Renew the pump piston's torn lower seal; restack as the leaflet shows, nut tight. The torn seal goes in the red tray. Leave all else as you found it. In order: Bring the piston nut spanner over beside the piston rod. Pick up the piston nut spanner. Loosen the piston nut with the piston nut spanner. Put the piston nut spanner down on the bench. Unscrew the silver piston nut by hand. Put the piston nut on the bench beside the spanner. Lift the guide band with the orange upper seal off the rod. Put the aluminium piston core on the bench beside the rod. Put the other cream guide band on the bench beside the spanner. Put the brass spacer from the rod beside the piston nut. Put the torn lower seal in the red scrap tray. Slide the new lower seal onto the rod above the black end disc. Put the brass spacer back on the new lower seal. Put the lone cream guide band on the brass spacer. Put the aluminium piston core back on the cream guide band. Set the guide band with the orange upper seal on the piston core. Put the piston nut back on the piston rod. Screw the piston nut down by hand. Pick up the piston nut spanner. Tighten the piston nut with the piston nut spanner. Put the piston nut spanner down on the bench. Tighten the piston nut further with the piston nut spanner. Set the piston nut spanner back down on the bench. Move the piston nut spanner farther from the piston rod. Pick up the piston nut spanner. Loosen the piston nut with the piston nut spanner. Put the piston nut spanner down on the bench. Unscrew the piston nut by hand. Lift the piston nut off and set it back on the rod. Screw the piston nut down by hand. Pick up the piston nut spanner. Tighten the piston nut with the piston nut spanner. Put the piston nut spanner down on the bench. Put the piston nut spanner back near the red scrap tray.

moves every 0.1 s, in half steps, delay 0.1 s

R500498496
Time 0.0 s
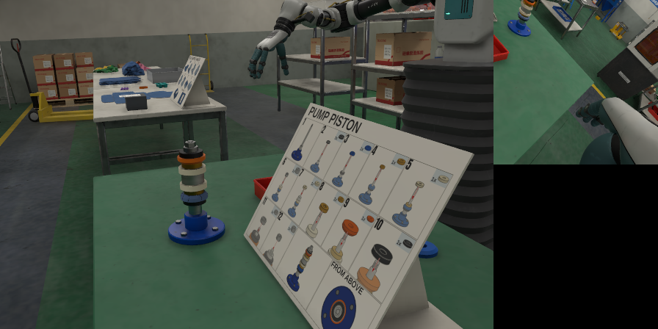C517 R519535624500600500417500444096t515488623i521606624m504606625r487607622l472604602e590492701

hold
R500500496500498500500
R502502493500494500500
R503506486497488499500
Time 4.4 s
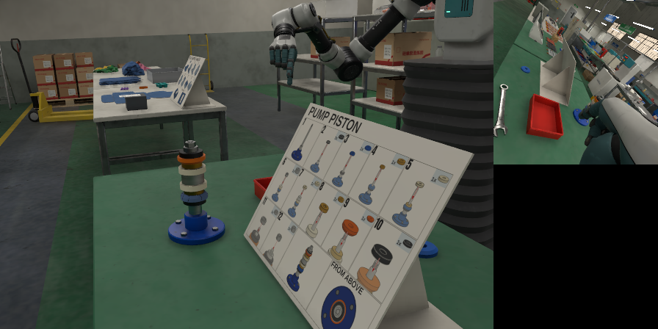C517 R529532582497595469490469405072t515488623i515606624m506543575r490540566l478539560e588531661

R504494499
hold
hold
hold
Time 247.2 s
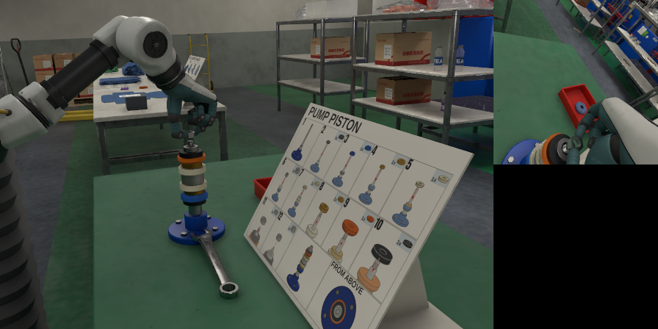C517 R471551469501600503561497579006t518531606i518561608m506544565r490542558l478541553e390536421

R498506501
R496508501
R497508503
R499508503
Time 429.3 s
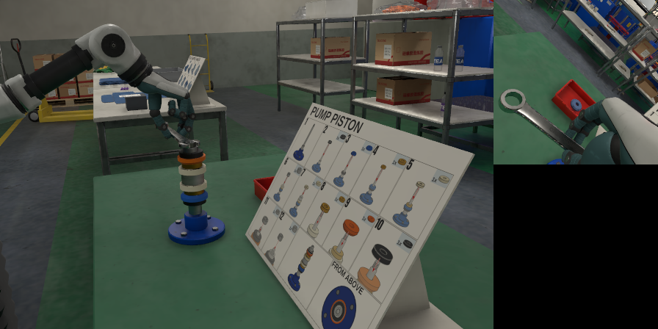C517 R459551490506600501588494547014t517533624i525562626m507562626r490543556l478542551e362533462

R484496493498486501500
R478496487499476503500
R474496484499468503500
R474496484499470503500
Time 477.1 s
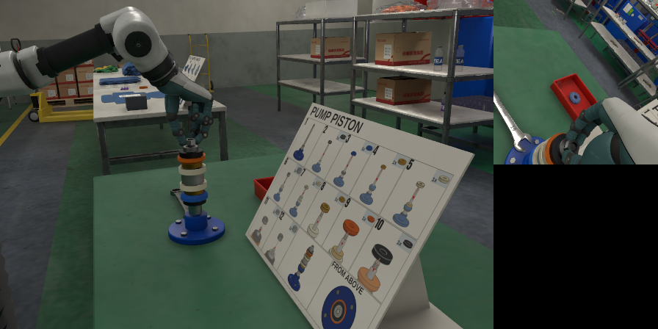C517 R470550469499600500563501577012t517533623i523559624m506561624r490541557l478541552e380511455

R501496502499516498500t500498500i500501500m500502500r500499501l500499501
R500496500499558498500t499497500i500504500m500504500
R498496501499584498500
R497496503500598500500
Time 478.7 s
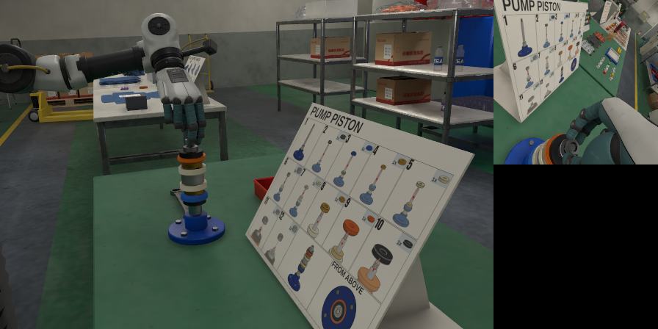C517 R471550470500600500545500411015t515532624i523562624m506562625r490540565l479539559e379516485

R497496497500384500500t501526489i499489496m499488495r500500497
R499496498500376500500m499489495r500500497l501500498
R499496498500372500500t500525490r500500497l500501498
R499494498500374500500t499523491i498492497m500490496r500500497l500500498
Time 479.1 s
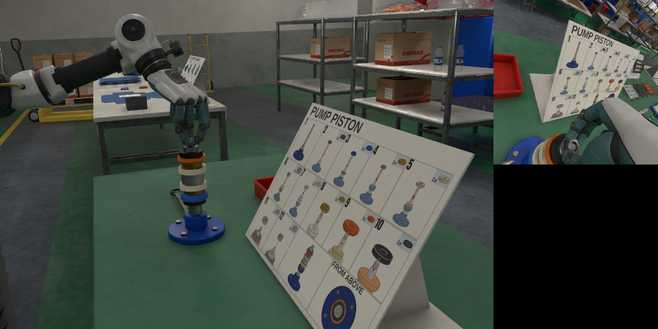C517 R470550470499600500591501460011t517534623i523559624m506560624r490540561l479539556e371526471

R499494498502380499500t499522492i499493498l500500498
R499496498502388499500t498520492i499494498m500492497r500501498l500501498
R501496497502394499500t498518493i499495498m500493497r500501498
R501496497502398499500t497516495i499496499m500494498l500501499
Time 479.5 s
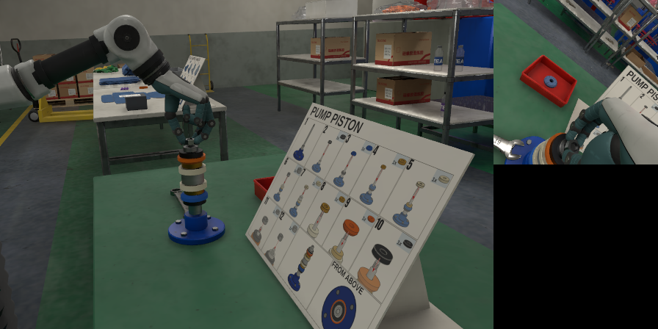C517 R470550469499600500593501537011t517533624i523559624m506560624r490540558l479540553e371522456

R502496499502406499500t497514495i499496499m500495498r499501499l500501499
R502496499501432497500t496514496l500501499
Rt496513496i499496499r500501499
Rt496513496r500501499
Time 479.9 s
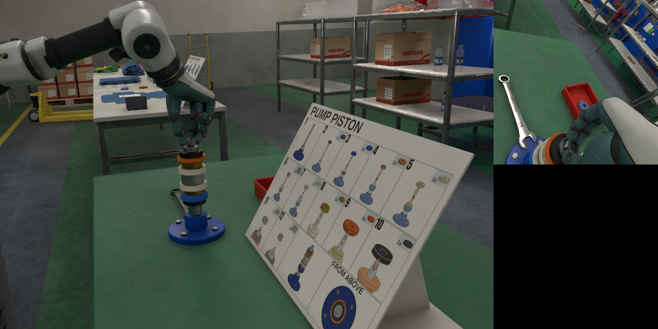C517 R470550469499600499556501583012t517533624i523559624m506561624r490541557l478542551e380510456

R501496502502498499500t496512496i500497499m500496498r500502499
Rt495511496
hold
R503496501500504500500t498507498i499498499m500497499
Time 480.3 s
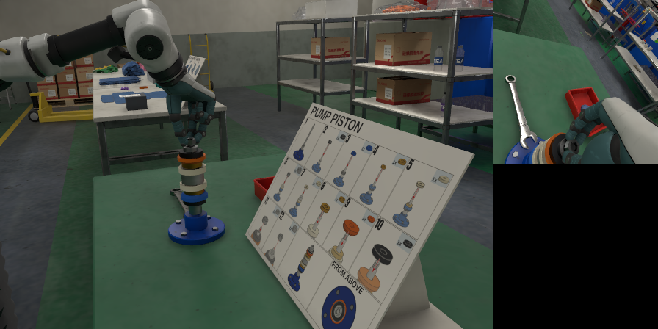C517 R470550469500600500553500585012t516533624i524559624m507561624r490543556l478542551e381509456

R503496501500512500500t500501500i499500500m500499500r500499500
R503496501499530498500t501498500i500502500m500502500
R501496502499558498500t500497500i500504500m500504500
R498496501500582500500
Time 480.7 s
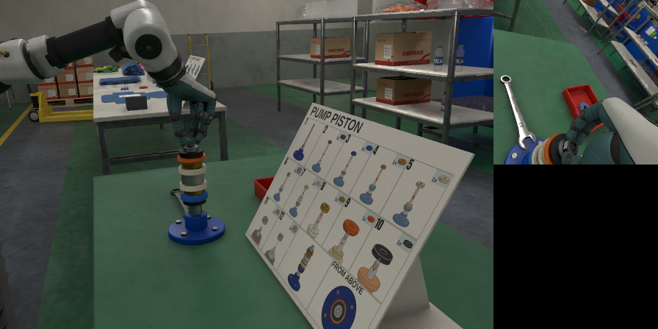C517 R470550469500600500564500577017t517530624i524561624m507562624r490542556l478542551e377514454

R495494504500598500500m500502500
R495494504499604498500t500499500r500500501l500500501
R496496506499612498500t499498500i500502501r500499504l500498504
R497496503499616498500m500501501r500499503l500499503
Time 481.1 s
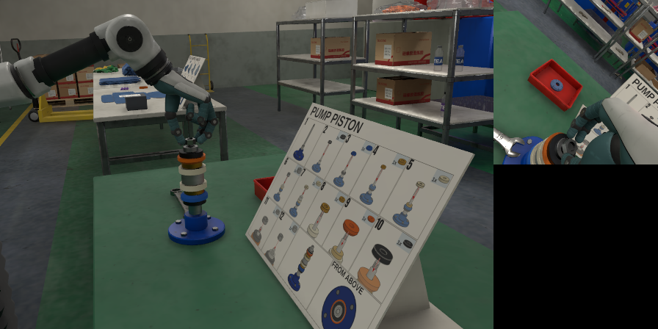C517 R470550469499600500595501531020t516529624i523564624m507565624r490542556l478542551e371522456

R499496503500622500500l500500503
R498496501500626500500i500501500r500500502l500500503
R499498503498622501500t500505500i500496500m499495500r500499507l501498505
R497496503498614501500
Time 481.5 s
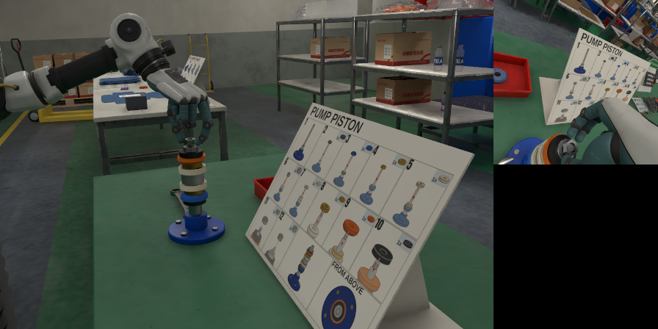C517 R470550469500600501583500445023t515527624i523566625m507566625r490541561l478540556e373523477

R497496503498600501500t500502500i500496500
R496494501t501508498i500498499m500498499r499500500
R496496500499506503500t502517495i499495498m500494497r500500497l501500498
R495498498499450503500t501513496i499497498m500495497
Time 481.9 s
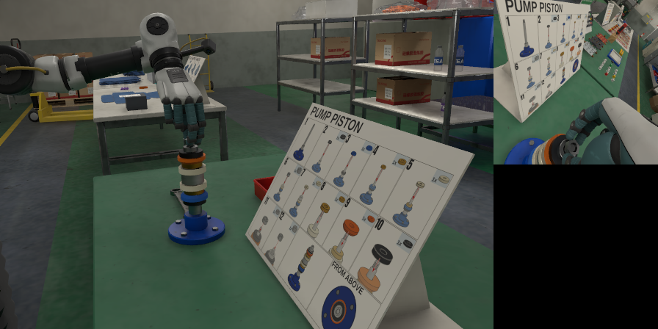C517 R471550469501600500544500410015t515531624i523561625m506562625r490540566l479539559e379515485

R495496498500412500500t501514495i499496498m500493496r500500497l501501497
R497496497500388500500t500516494i499495498m500492496r500500497
R497496497500378500500t500520492i499493498m499491496r500500497l501500497
R499496498500374500500t499522491i499491497m499490495r500500497l500500498
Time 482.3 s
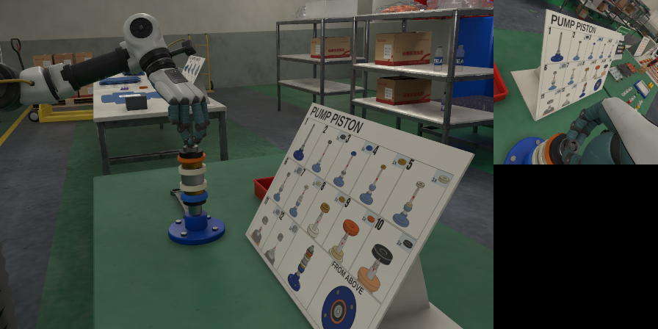C517 R470550470500600500580500440011t517534623i523560624m506561624r490540562l479539556e373524476

R499496498500374500500t499524490i499490497m499488495r500500497l500500498
R499494498502378499500t499523491m500489496r500501497l500500498
R499496498502386499500t498522492i499492498l500501498
R499496498502394499500t498519493i499493498m500491497
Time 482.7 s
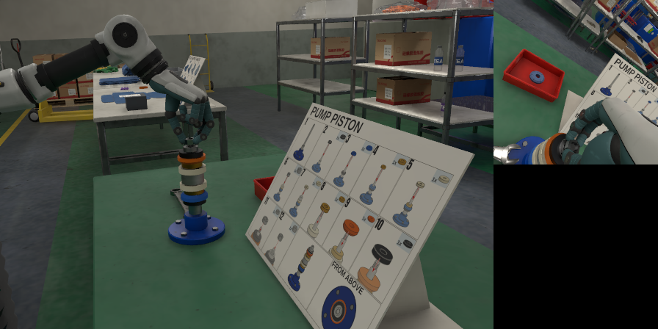C517 R470550469499600500596501527010t517534623i523558624m506560624r490541558l479540553e371522456

R500496500502400499500t497516494i499495498m500493497r499501499l500501499
R502496499502406499500t496512496i499497499m500495498
R502496499502436499500t498506498i500498499m500498499r500500499
R500494500501480497500t500499500i501500500m499500500r501499500
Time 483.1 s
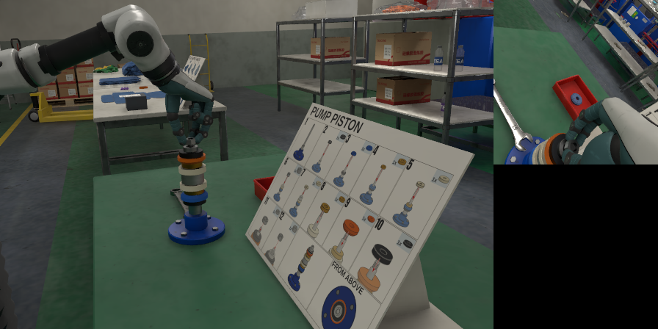C517 R470550469499600500566501575011t517533624i523559624m506560624r490541557l478541552e378513455

R500496500499532498500t500498500i500502500m500502500l500500501
R500496500499568498500t499497500i500504500m500505500r500500501
R497496503500590500500
R495494504502600499500m500502500
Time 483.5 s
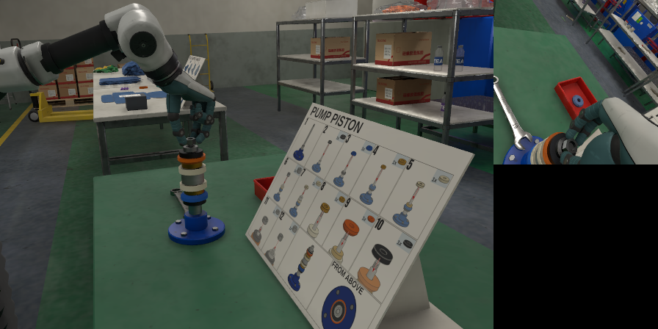C517 R471550469499600499573501568017t518530624i524562624m506563624r491541557l478541552e376515454

R495496504502606499500t500499500i499501500
R497496503499614498500t499498500m500501500r500500502l501499502
R499498503498618501500i500502501l501498503
R499496503498624501500
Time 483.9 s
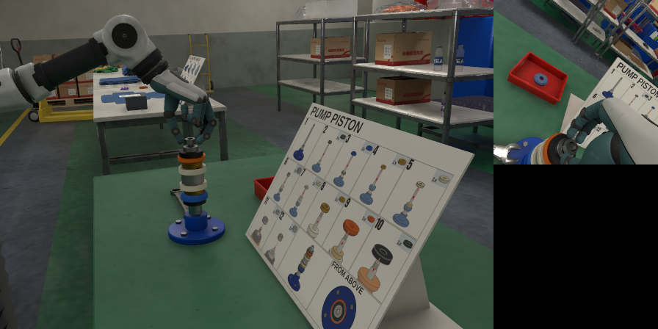C517 R470550469500600501600500495022t517528624i523564624m506565625r490541559l479540554e370526465

R499496503498626501500t498502501i500499501m501498501r500500507l500499505
R497496503497620499500t499503501i500496501m501497501
R497496503498612501500t499504500i500496500m500496500
R496496501498584501500t500504499m500498499
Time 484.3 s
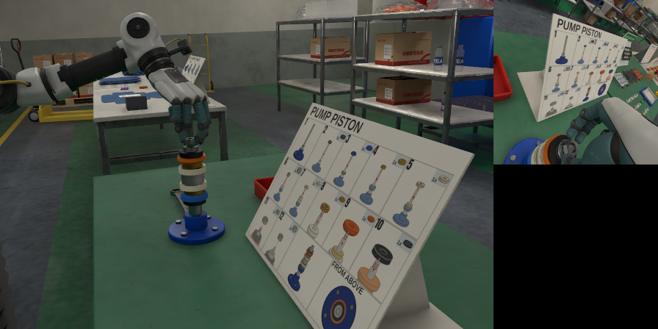C517 R470550469501600501565500424019t515529625i524563626m507564625r491540566l479538559e377519482

R496494501498536501500t501511497i499496498m499496498r499500498l500501498
R496496500498482501500t502517494i499493497m500494497r499500497l501500497
R495496498501432502500t501515495r500500497l501501497
R497496497501400502500t500512496i499496499m500494498r500500497l501501497
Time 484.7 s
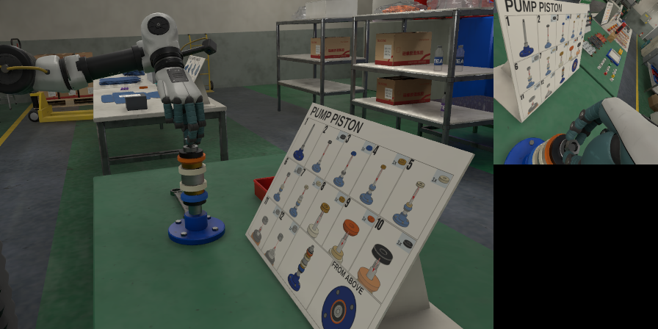C517 R471550470500600500548500412012t516533624i523559624m506562624r490541564l479539558e378516484

R497496497500382500500t500516495i499495498m499493497r500500497
R497496497500376500500t500519494i499493498m499492497r500500497l500500498
R497496497500374500500t500519493r500500497l500500498
R499496498502374499500t499517494i499494498l500500498
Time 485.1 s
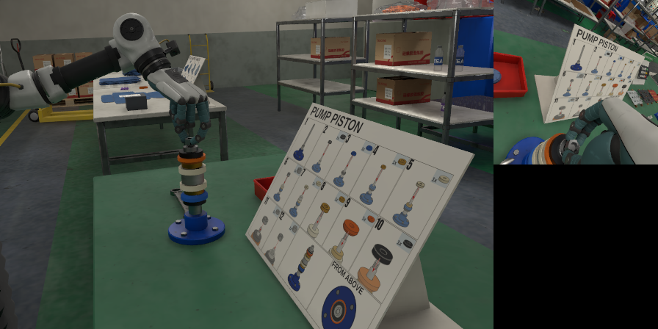C517 R470550470499600500594501465011t517533624i523559624m506561624r490541561l479540554e371526470

R499496498502382499500t499515494i499495498m500494497r500501497l500501498
R499496498502390499500t498514495i499496498m500495498
R501496497501398497500t498513496i499496499l500501499
R502496499502402499500r500501499l500501499
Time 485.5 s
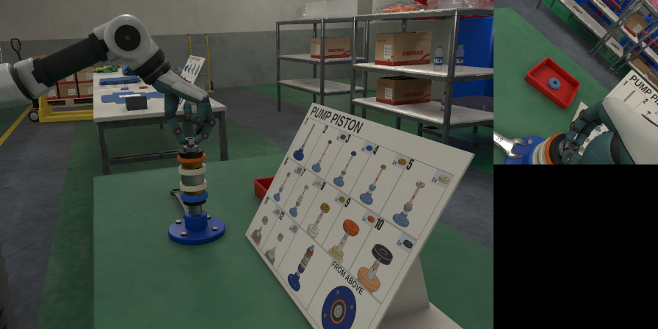C517 R470550469499600499587501550011t516533623i524559624m506561624r490541557l478541552e374518454

R502496499502414499500t498514495
R501496502502444499500
R501496502
Rt498512496m500495498r499501499
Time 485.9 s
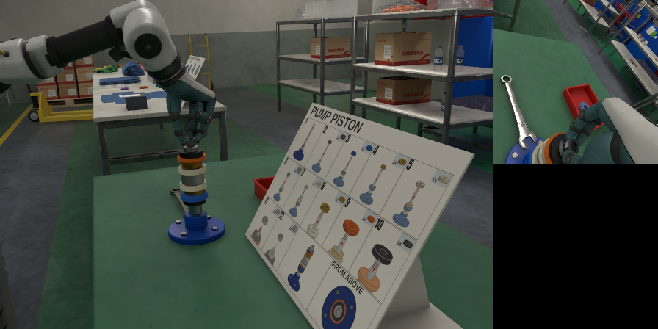C517 R470550469499600500555501583012t516533624i524559625m506561624r490542556l478542551e381509456

hold
hold
R501494502t497511496
R501492502i499496498
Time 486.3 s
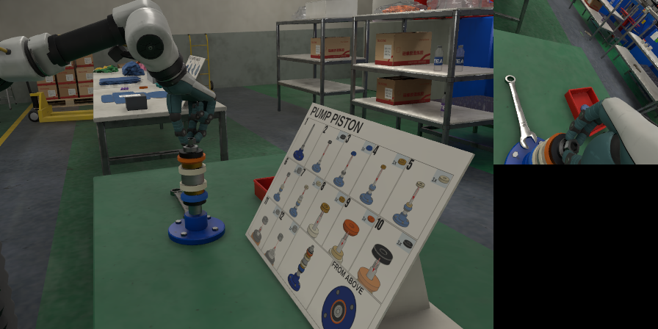C517 R470550469499600500553500585012t516533624i524559625m506561624r490543556l478542551e381509456

R501486502i499497499
R501478502t498511497
R501474502
R499476503
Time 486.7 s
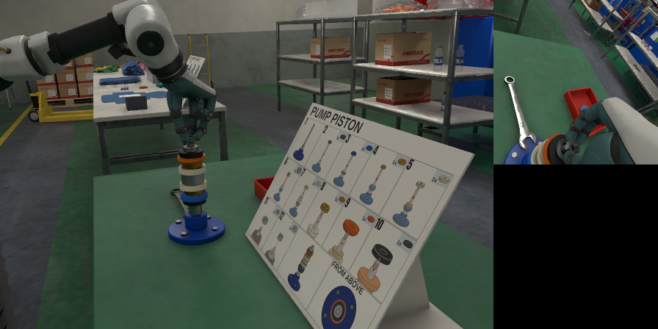C517 R470548469500600500554500584012t514533623i523559624m506562625r490543556l478542551e381508456

R497484503
R496488501
Rt501509497
hold
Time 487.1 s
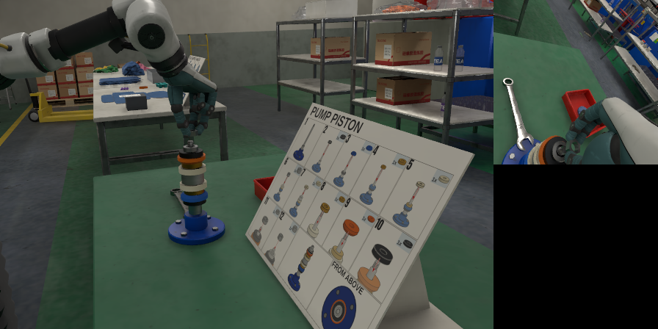C517 R471546469500600500553500585012t513534623i523559624m506562625r490543556l478542551e382508456

hold
Rt502509497
hold
R494496502
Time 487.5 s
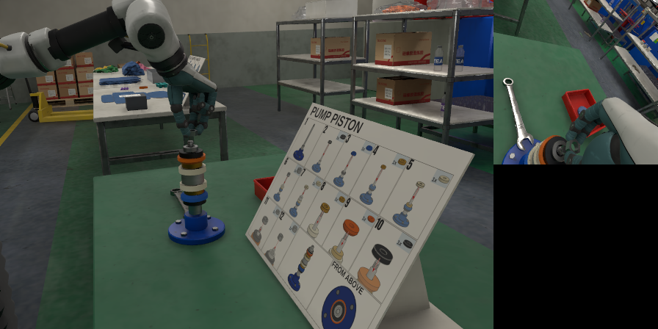C517 R471546469500600500553500585012t514534623i523559624m506562625r490543556l478542551e382507456

hold
R494496502
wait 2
R494498500502500499500
R492502501506500498500
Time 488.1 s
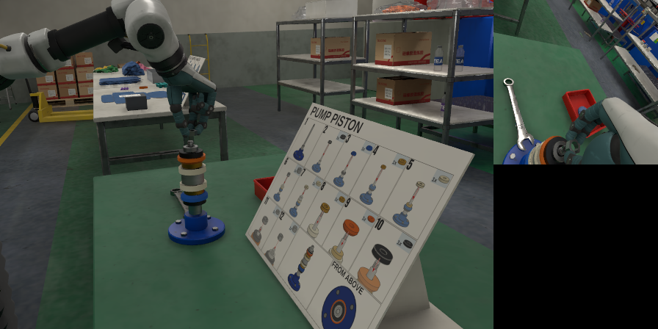C517 R470546469500600500553500585012t514534623i523559624m506562625r490543556l478542551e381508456

R489504500505500496500
R491506499503500497500
R494504500
R496504501502500499500
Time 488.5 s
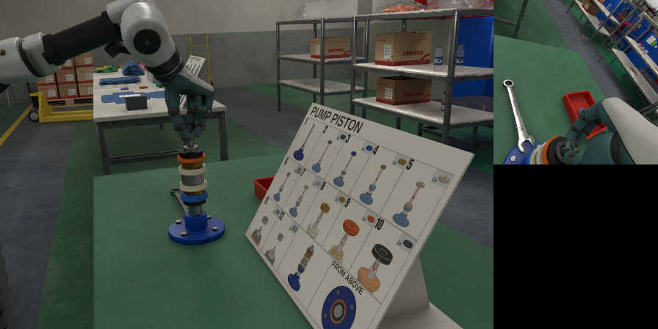C517 R469547469501600503553497585012t514534623i523559624m506562625r490543556l478542551e379510453

R497504503
R496506501
R496504501
R496502501
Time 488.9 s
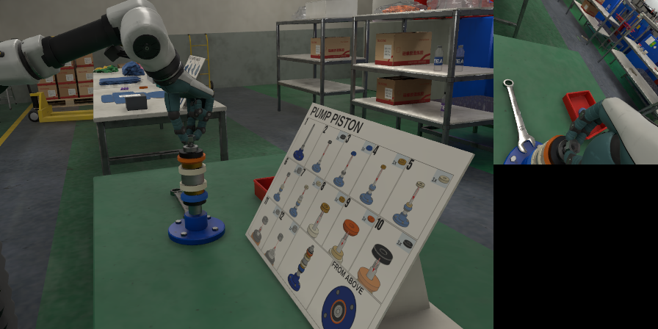C517 R469549469502600504553496585012t514534623i523559624m506562625r490543556l478542551e379510453

R496500501t502509498m500493497
Rt502510498i499496499m500492497
hold
hold
hold
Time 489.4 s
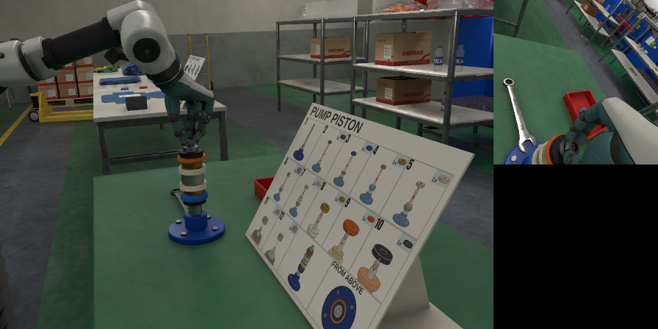C517 R469550469502600504553496584012t514533624i523558625m507562625r490543556l478542551e379510454

R496496501500516500500
R497496503500532500500t502511496
R495496504500542500500
R497496503500544500500
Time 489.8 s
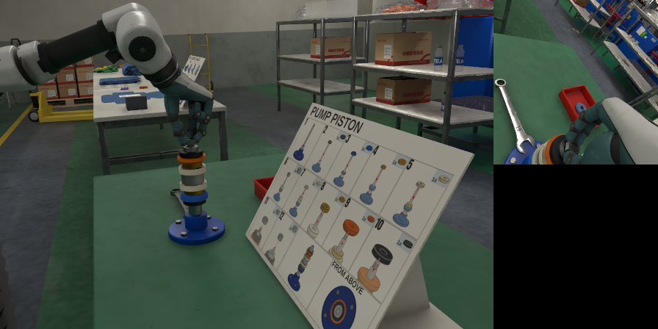C517 R469550469502600503564496577012t514533624i523558625m507562625r490543556l478542551e377513452

R497496503500544500500
R497496503499544498500
R497496503499544498500
R497496503500544500500
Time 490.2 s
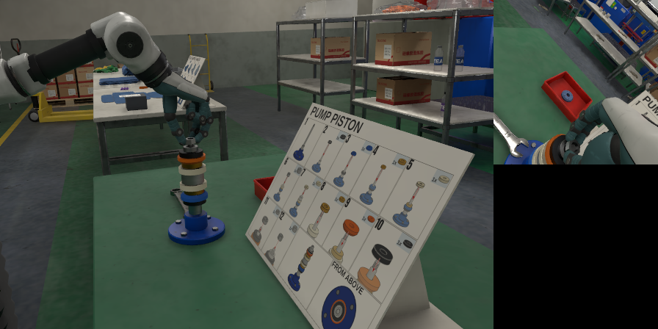C517 R469550470503600503584496555011t515533623i523558625m507562625r490543556l478542551e372519451

R497496503500544500500
R497496503500544500500
R497496503500544500500
R497494503498544501500
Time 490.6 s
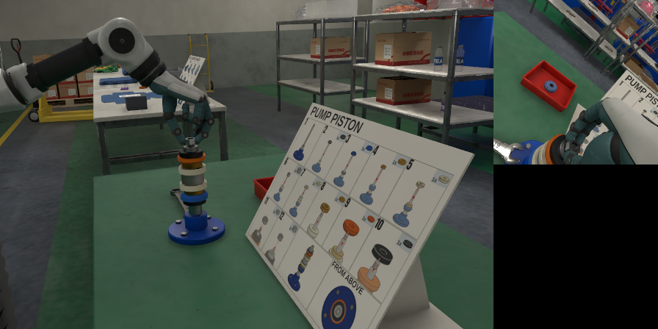C517 R470550470503600502596496528011t515533623i523558625m507562625r490543556l478542551e368524454

R497496503498544501500
R497496503500544500500
R497496503500544500500
R499496503500544500500
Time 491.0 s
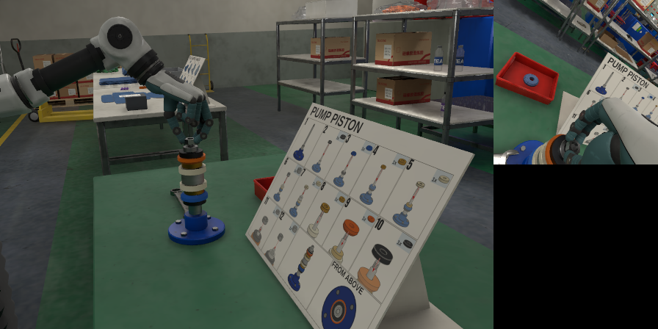C517 R470550470504600501600496499011t515534623i523558625m507562625r490543556l478542551e368527460

R499494503498544501500
R499494503498544501500
R499496503498544501500
R499496503500544500500
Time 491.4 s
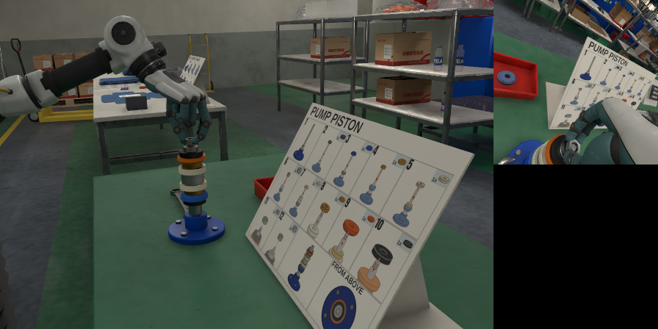C517 R470550470503600500595497469011t515534623i523558625m507562625r490543556l478542551e369528468

R499494503500544500500
R499494503500544500500t502510497m499491496
R499496503498544501500
R497494503498544501500
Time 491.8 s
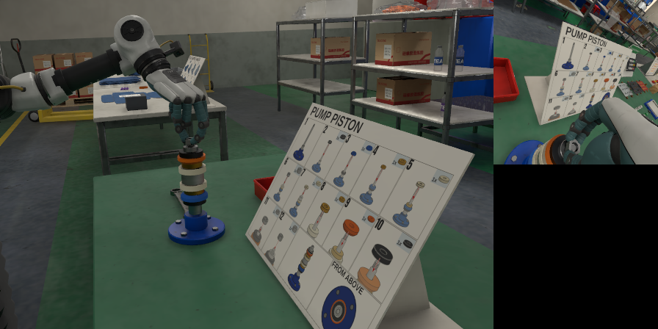C517 R470550470503600499582497443011t515534623i523558625m506562625r490543556l478542551e371526475

R498494501498544501500
R498496501500544500500
R498494501500544500500
R499494503500542500500
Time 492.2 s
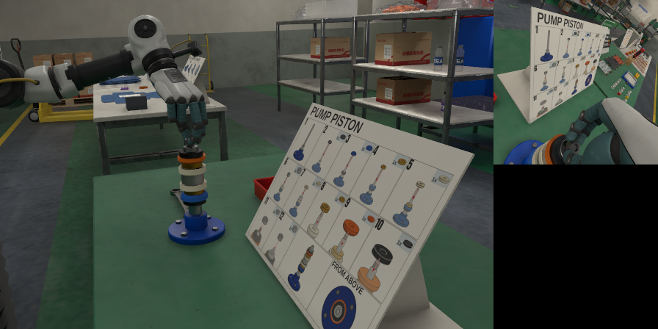C517 R471550470503600498559497419011t515534623i523558625m506562625r490543556l478542551e376520483

R497494503500528500500
hold
hold
hold
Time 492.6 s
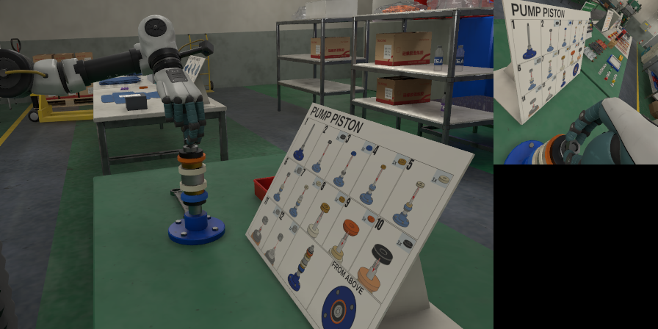C517 R471550470502600497548496412011t515534623i523558625m506562625r490543556l478542551e378517485

R496496500503490503500t500505499i500498499m500496498
R494496496504474505500t499500500i500499500m500499500
R494498496504436505500t500498500i500502500m500502500
R494498496503402503500t500496500i500504500m500504500
R495498498501382502500
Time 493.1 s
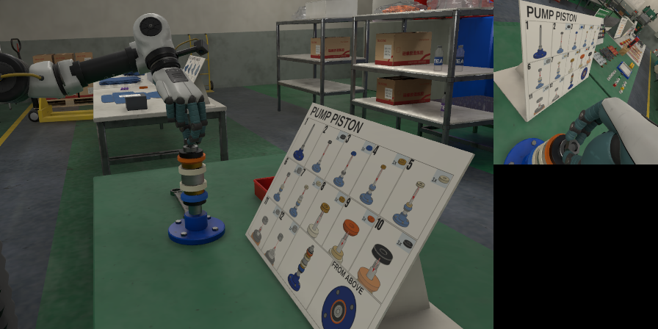C517 R471550470500600500563500423014t516532624i523560625m506563625r490543556l478542551e376520481

R497496497500376500500
R498496501500378500500m500499500
R498496501502378499500m500499500
R497494503502384499500
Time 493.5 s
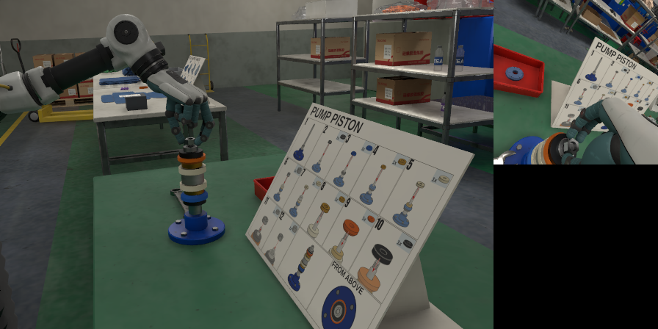C517 R470550469499600499600501491020t516529624i523563625m506566625r490543556l478542551e370526464

R496494501502390499500i500502500m500501500r500499502l500499501
R498494501502402499500t499503501i500498501m500496501r501497510l501497509
R497494499502412499500
R497494499502420499500t500501500i500499500m500499500
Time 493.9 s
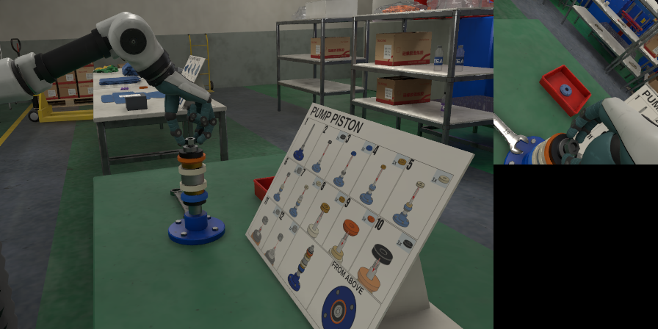C517 R470550469499600499580501559020t515529624i523564625m506565625r490541559l478540554e374518454

R496494501502434499500t501506498i500498499m500499499r500501501l500500501
R497494503502470499500t501509497i500496498m500497498r500500497l501500497
R497494503500510500500t500511497i499495498m500496498
R496494501499554498500t501517494i499493498m500494497r500500497
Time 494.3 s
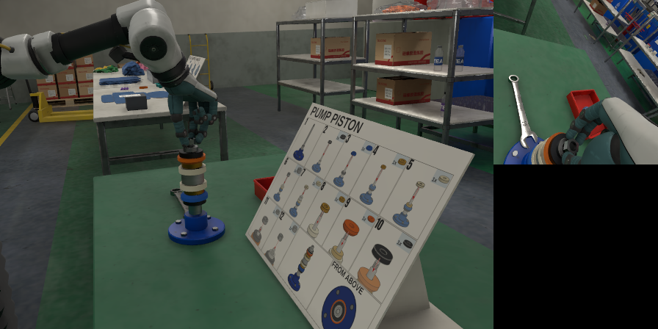C517 R470550469500600500549500587015t516531624i524561625m506561625r491540564l479539558e382507457

R496494501499582498500t501521492i499492497m500492496r500500497l500500497
R496494501499596498500
R497494503499600498500t502520493i498491497m499491496r499500497l500501498
R499494503499606498500r499500497l500501498
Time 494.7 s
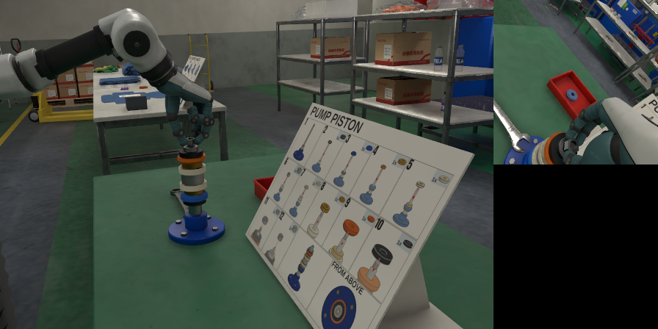C517 R470550469499600500587501550012t515533623i524560624m506561624r491540560l479539554e372521455

R499494503499614498500t502519494i498492498m500491497r500501497
R499494503500620500500t502518494i499493498m500492497r500501498l500501498
R499494503500624500500t502516494m500493497r500501499
R499494503498626501500t501514495i499495498m500494497r500501499l500501499
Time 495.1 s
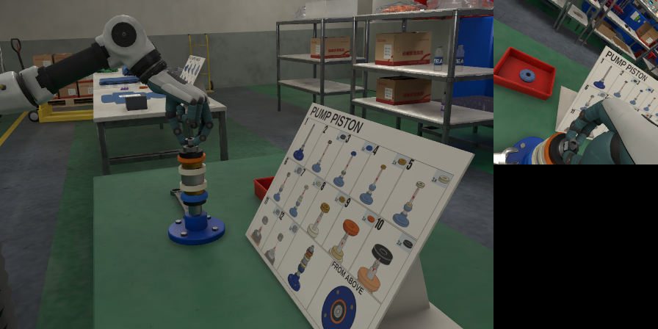C517 R470550469500600501599500486012t515533624i524560625m506561624r490541557l479540552e370526464

R498494501496622500500t501511497i499496499m500495498r500501499l500501499
R498492501496608500500t501509498i499497499m500496499
Rt501503500i500499500m500498500
R496494501498508501500t501499500i500501500m500501500r500499501l500499501
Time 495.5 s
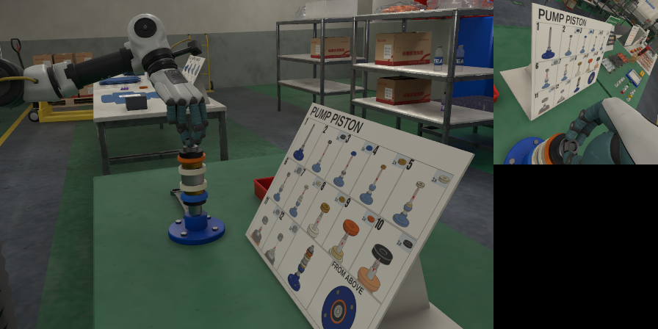C517 R470550469500600500559500419013t514532624i524560625m506561625r490542556l478541551e376520482

R496496500501446502500t501497499i500503500m500503499
R496498500501404502500t501497499i500504500m500503499
R495498498500380500500
R496496500500374500500
